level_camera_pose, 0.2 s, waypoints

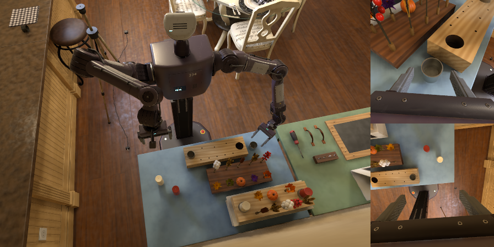R -150 909 392, 0 100 0, -98 0 -19, 110. L 454 1411 587, -58 64 -51, -66 0 75, 74. Base. Camera 1486, -2 89 46, 100 3 0
R462727348500600500402500481110 L613853397442564449434500575074 B500500500

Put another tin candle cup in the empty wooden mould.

L611856394443564449434500575074
